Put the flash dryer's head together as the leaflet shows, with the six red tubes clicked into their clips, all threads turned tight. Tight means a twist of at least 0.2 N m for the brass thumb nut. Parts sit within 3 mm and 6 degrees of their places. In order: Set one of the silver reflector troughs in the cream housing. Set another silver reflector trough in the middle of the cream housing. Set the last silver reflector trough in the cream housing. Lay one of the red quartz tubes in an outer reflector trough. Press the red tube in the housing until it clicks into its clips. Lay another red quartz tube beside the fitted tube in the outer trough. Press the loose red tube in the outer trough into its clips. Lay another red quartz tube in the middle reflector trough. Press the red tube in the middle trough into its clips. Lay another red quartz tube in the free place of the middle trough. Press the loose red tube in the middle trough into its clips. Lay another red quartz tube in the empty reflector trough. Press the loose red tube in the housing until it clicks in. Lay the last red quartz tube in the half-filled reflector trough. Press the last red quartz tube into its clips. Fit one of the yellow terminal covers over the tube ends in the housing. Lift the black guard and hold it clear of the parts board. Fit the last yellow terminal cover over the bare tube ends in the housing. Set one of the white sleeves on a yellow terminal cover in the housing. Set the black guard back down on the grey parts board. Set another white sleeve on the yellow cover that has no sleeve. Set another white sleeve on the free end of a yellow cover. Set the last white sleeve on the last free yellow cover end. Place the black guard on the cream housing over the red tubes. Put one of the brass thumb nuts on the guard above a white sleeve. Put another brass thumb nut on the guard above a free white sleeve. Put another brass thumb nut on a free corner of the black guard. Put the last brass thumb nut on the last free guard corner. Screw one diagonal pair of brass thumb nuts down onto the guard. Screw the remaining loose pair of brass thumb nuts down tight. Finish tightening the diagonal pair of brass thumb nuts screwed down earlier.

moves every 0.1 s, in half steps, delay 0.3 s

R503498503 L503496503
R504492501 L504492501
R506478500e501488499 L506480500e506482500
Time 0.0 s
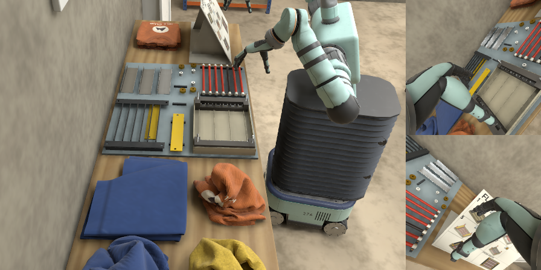C542 R542668634500600500402500520081t513490603i518589604m503590605e599619697 L545668522500600500598500480081t513510603i518411604m503410605e608672478

R507464501500500503500e503472497 L507464501500500503500e513462498
R510452501e507458496 L510452501e517446497
R507448501e508456494 L510446501e514438499
R504448501e507458493 L504446501e508440500
R500452503e507460493 L500452503e508444500
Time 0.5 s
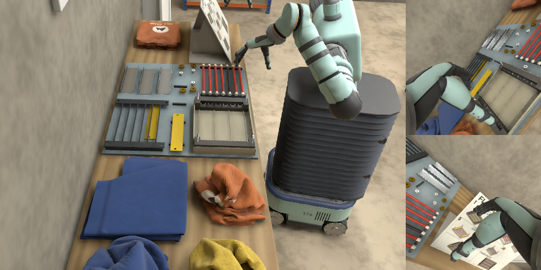C542 R543661634499600500402499520081t513490603i518589604m503590605e600613697 L546662522499600500598501480081t513510603i518411604m503410605e610665478

R499460501e505460494 L499458501e511448500
R500460503e505460494 L501458501e511448500
R503456503e508458494 L503454503e511446500
R504460501e507460493 L504458501e511448500
R501462501e505462494 L503460503e510450498
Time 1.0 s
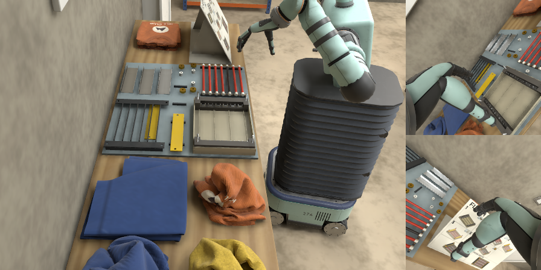C542 R543649634499600500402499520081t513490603i518589604m503590605e603604696 L546650522499600500598501480081t513510603i518411604m503410605e613652478

R500458503e505462494 L500458503e508448500
R500460503e505462494 L500458503e508448500
R500460503e505462494 L501458501e508450500
R500460503e505462494 L501460501e507450501
R500462503e503464494 L500462503500500500500e507450501
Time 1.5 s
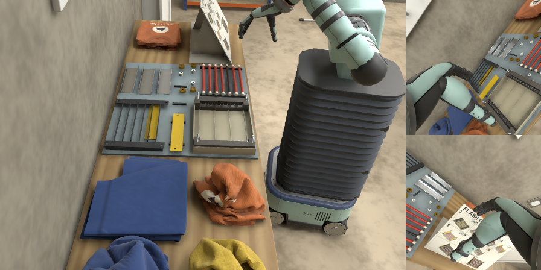C542 R543638634499600500402499520081t513490603i518589604m503590605e605592694 L546639522499600500598501480081t513510603i518411604m503410605e615638477

R500470503e500468494 L500466503e506452500
R500480503499500499500e498474496 L500476503500500500500e506464500
R500492503e497488497 L500492503
Re496500499
L501496501500500500500
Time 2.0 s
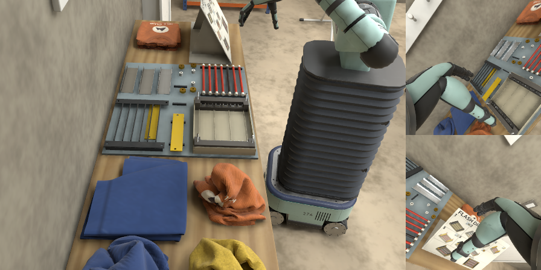C542 R542629634499600500402499520081t513490603i518589604m503590605e607582693 L545629522500600500598500480081t513510603i518411604m503410605e618624477

hold
hold
hold
B502505501
B505513504
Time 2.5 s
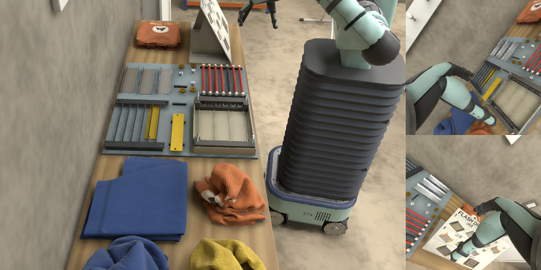C542 R542629634500600500402500520081t513490603i518589604m503590605e606580693 L544630522500600500598500480081t513510603i518411604m503410605e618622477

B508522507
B510531509
B513540512
L501500490 B516547514
R503496494 B518553516
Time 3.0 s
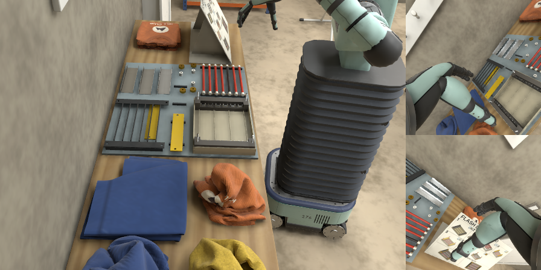C542 R538629628500600499402500518081t513490603i518589604m503590605e602580687 L543629516500600500598500481081t513510603i518411604m503410605e617622472

B519557517
B520561518
B521563519
B522564519
B522564519
